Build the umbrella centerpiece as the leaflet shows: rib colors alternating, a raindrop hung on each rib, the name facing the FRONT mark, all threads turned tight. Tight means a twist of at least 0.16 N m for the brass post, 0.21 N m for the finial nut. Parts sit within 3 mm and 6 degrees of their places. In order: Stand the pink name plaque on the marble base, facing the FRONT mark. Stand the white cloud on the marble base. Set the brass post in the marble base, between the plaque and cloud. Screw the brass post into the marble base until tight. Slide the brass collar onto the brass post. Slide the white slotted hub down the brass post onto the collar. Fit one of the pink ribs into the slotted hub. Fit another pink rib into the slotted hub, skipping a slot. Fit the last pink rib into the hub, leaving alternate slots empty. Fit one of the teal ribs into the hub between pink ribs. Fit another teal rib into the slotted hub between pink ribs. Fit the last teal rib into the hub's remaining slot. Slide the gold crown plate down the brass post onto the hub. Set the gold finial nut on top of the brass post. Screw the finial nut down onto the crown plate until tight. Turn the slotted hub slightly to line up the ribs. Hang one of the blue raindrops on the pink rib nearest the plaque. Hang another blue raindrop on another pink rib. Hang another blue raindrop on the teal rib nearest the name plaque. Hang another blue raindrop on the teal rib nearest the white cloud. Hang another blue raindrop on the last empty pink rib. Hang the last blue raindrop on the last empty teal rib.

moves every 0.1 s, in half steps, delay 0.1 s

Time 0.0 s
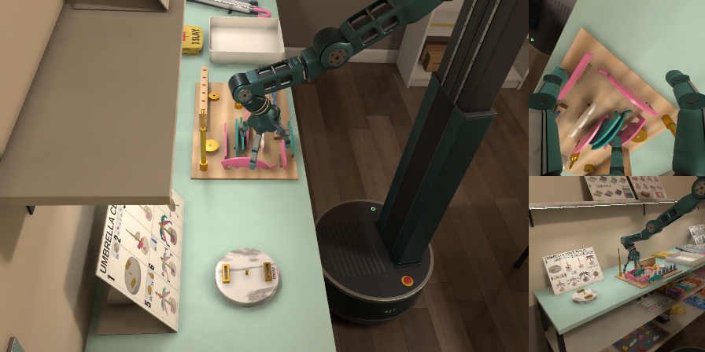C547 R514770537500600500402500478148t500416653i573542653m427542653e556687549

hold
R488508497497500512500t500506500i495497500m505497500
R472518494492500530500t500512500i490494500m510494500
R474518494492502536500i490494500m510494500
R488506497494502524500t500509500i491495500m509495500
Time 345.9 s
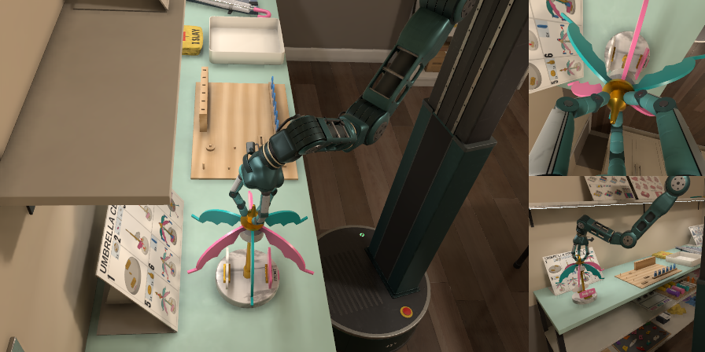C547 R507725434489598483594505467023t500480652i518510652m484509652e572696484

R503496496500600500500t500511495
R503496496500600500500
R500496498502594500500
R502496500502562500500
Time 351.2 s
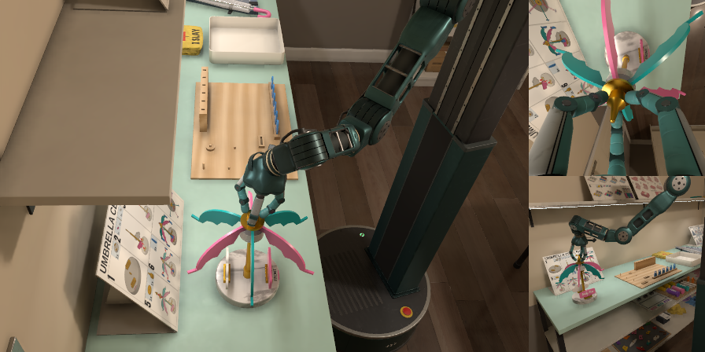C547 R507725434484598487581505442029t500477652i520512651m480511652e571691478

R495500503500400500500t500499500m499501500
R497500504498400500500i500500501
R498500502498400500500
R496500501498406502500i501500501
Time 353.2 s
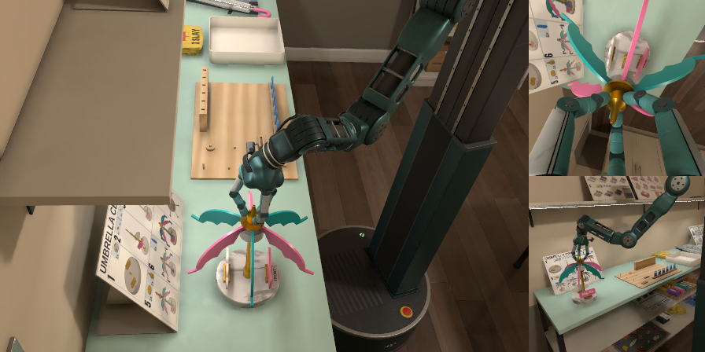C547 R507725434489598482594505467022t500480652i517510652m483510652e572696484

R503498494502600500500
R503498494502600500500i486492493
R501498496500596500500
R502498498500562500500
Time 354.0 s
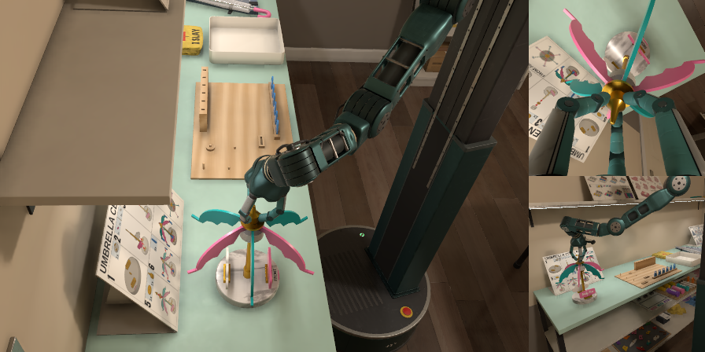C547 R507726434479598498532505406022t500480652i517510652m483510652e566677469

Rt500509496i490493495m511494495
R500498500500492500500t500503499i496498499m504498499
R500498500500460500500t500499500i501500500m499500500
R500500502500424500500t500499500i501501500m499501500
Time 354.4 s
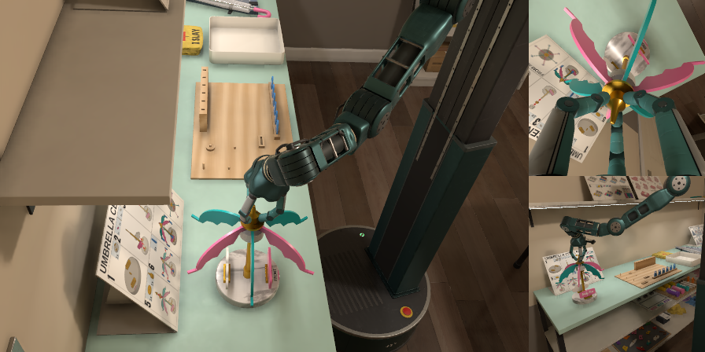C547 R507725434480598497537505407023t500479653i517510652m483510653e566677469

R500500502500404502500t500499499i501501499m498501499
R499500504500400502500t500499499i502501499m498501499
R497500504500400500500t500498500i503501500m497502500
R497500504500400500500t500498500
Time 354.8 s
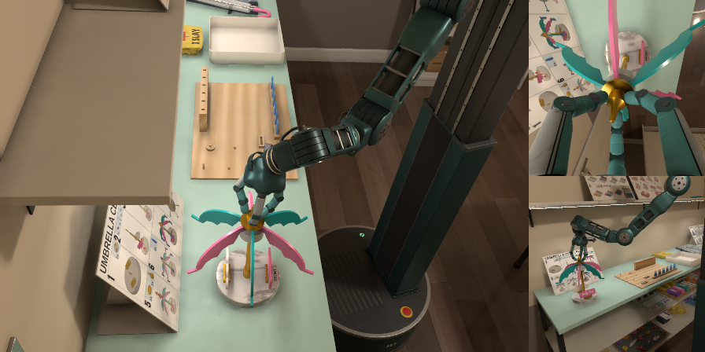C547 R507725434485598485586505449028t500477652i519511652m481511652e571691478

R495500503500400500500
R497502504500398500500
R498500502498398500500m499501500
R496500501498406500500
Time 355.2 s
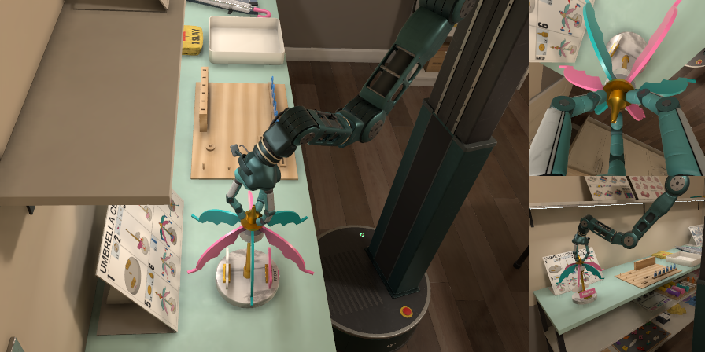C547 R507725434499598480598505518032t500475652i521512652m479512652e570697487

R496500501498440502500
R498500500498476500500
Ri501501500
R502500500500500500500
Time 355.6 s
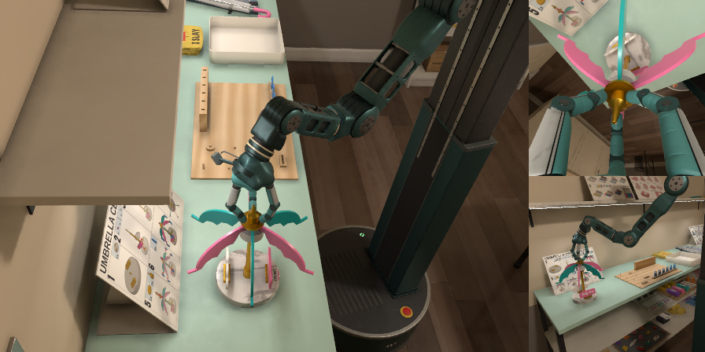C547 R506725434506598480586506551033t500475652i521512652m478513652e567697491

hold
hold
Rt500503500i498499500m502499500
Rt500505500i496498500m504498500
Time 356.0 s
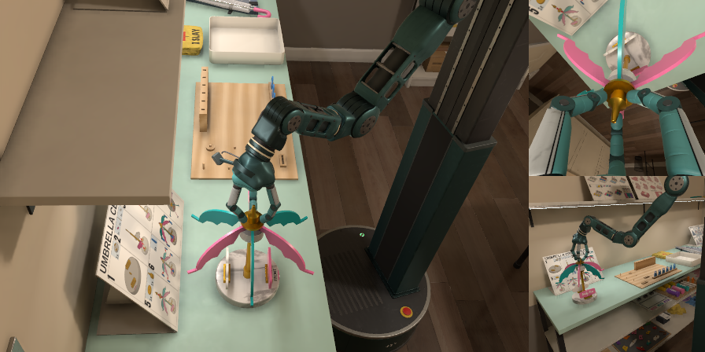C547 R507725434505598480586506551034t500475652i522513652m478513652e567697491

hold
R500500500500508500500t500505500i496498500m504498500
R502500500500540500500t500501500i501500500m504498500
R504500499500574498500i499500500m501500500
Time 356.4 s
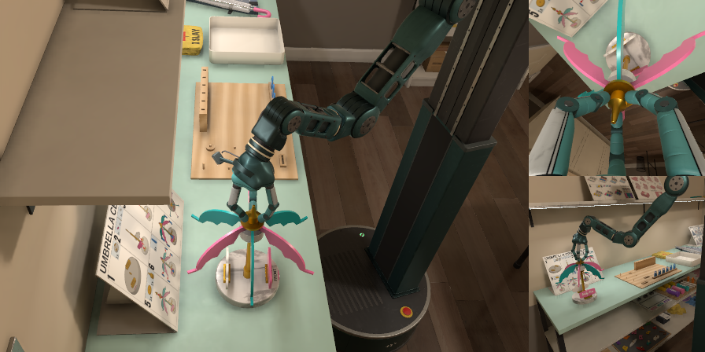C547 R506725434504598480588506547026t500480653i519511653m482511653e567697491

R504500499500594500500t500505498i494496497m506496497
R504500499502600500500t500510495i487493494m511494494
R502500498502602500500t500513494i484491492m514492492
R503500496500602500500t500513494i486492493
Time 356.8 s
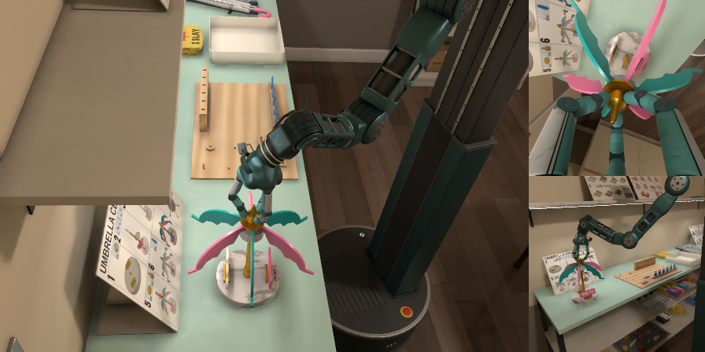C547 R507726434492598481599505484023t500480652i517510652m483510652e571697486

R503498496500602500500
R503498496500600500500
R501498496502600500500
R501498496502594500500
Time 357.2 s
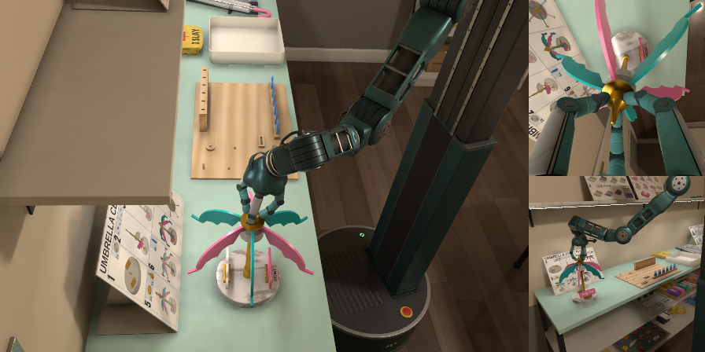C547 R507726434481598490564505423022t500480652i517510651m484509652e571689476

R500496498502562500500
R502496500500526500500
Rt500511495i490493495m510493494
Ri490493495
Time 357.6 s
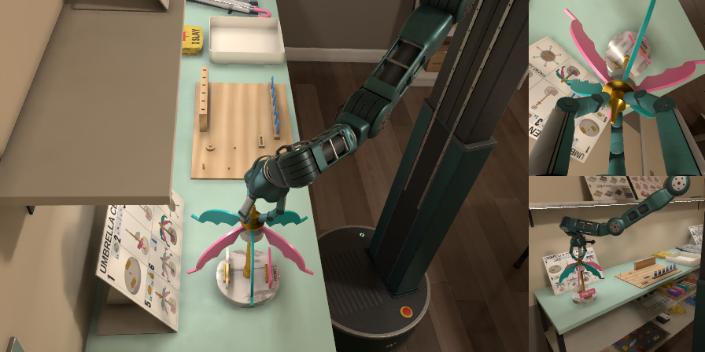C547 R507726434479598499532506406022t500480652i517510651m484509652e566677469

Rt500509496i492494496m508494496
Ri492494496m508494496
R500496498i492494497m508494496
R502494498i492494496m508494495
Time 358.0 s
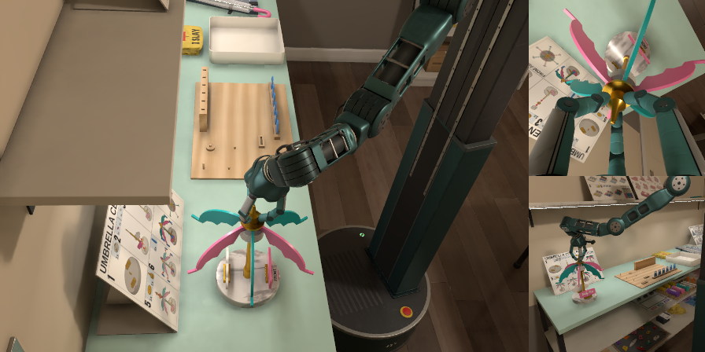C547 R507726434479598499533506406023t500480652i517510652m483510652e566677469

R502494498i492494496m508494496
Rt500510496i491493496m509493496
Rt500511495i490493494m511492494
Rt500512495i488492494m512491494
Rt500508497i493495497m507495496
Rt500501500i499499500m501499500
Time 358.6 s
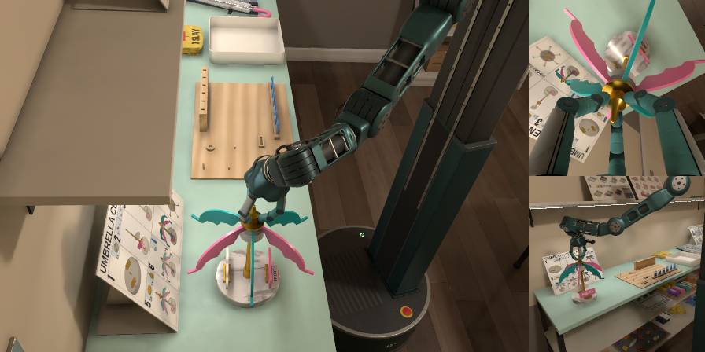C547 R507725434479598499533506406022t500480652i517510652m484509652e566677469

R502496498500484500500t500499500i501501500m499501500
R502496500500448500500t500499500i501501500m498501500
R502500502500416500500t500499499i502501500m498501500
R499502506500402500500t500499499i503501500m497502500
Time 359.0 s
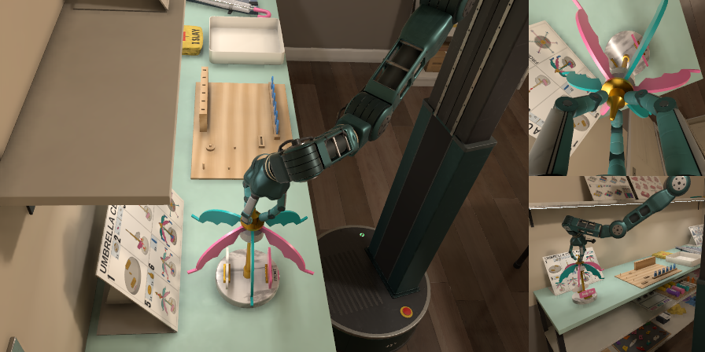C547 R507725433480598494553505416027t500476653i519511652m482510652e568681471

R497502504500400500500t500499499
R497502504500400500500t500499499
R497500504500400500500
R497500504500400500500m499501500
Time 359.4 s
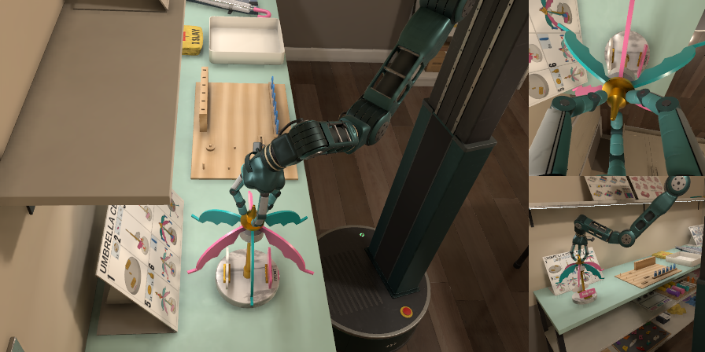C547 R507725433489598482595505470031t500475652i521512652m480512652e572694481

R495500503500400500500
R495500503498400500500i501500500m499501500
R495500503498414502500
R498500500498450502500
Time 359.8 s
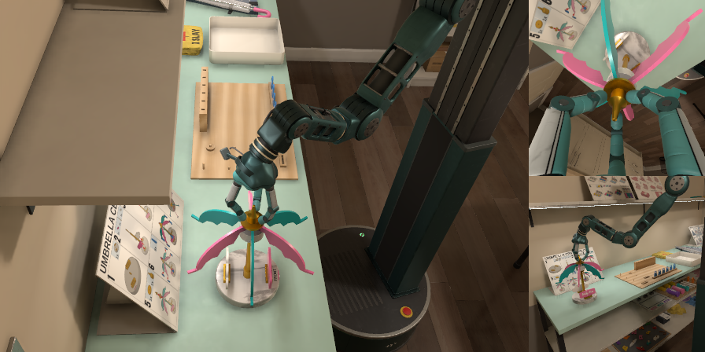C547 R507725434503598480592505539033t500475652i521512652m479512652e568697489

hold
hold
hold
R500500502
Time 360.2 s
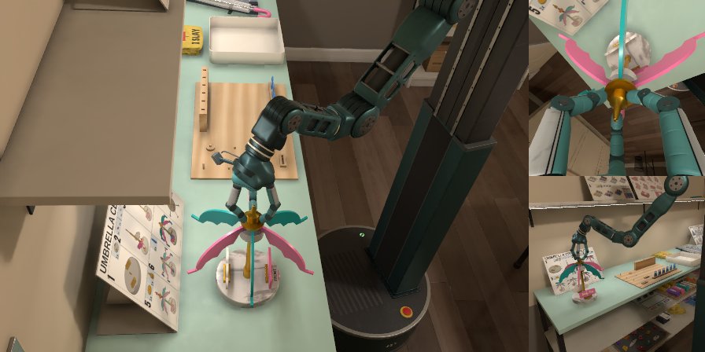C547 R507725434505598480586506551033t500475652i522513652m479512652e566697491

hold
R497502504
R497504504
hold
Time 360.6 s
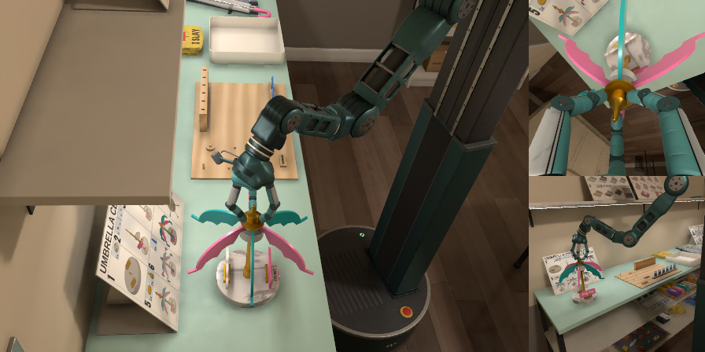C547 R506725434505598480586506551033t500475652i522513652m479512652e566697491

hold
hold
Rt500504500i496498500m504498500
hold
Ri496498500
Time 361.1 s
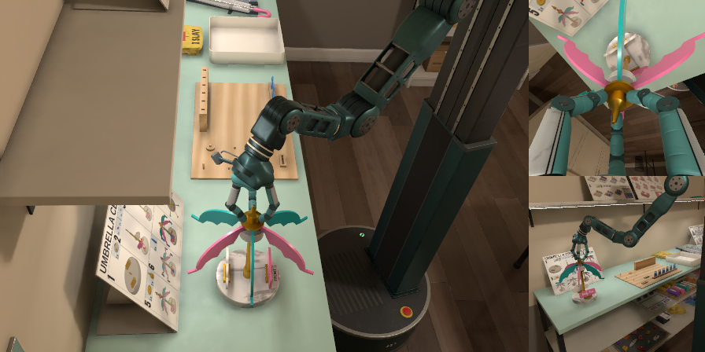C547 R506725434505598480586506551030t500477652i521512652m480512652e566697491

R500500500500508500500t500504500i496498500m504498500
R502500500500540498500t500504501i500500499m499500500
R504500499500574498500i501500500
R507500497500594500500t500503498i494497497m507496497
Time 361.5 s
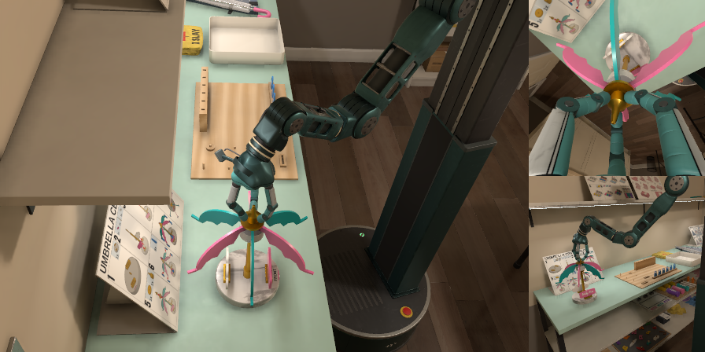C547 R506725434503598479594505535026t500480653i519511652m481511653e567697491

R507500497502600500500t500506496i488493495m512493495
R507500497502602500500t500510494i483490492m517490492
R505500497502602500500m514492493
R505498497502602500500t500511495i485492493
